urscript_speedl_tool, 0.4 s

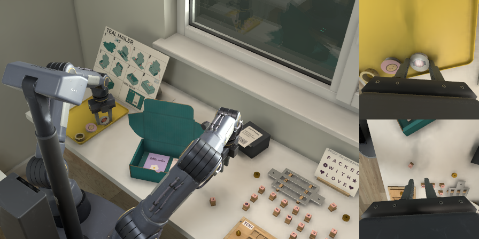R 156 1160 1056, 0 100 0, 57 0 82, 26. L -344 1325 1489, -1 100 -1, 89 1 46, 48. Base. Camera 1343, 0 66 75, 100 0 0

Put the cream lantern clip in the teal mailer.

speedl(in_tool([0.000, 0.000, 0.000, 0.00, 0.00, 0.00]), a=5) # right
rq_move(194) # right
speedl(in_tool([-0.029, -0.009, -0.096, -0.02, 0.00, 0.07]), a=5) # left
rq_move(148) # left
set_base([0.000, 0.000, 0.000])
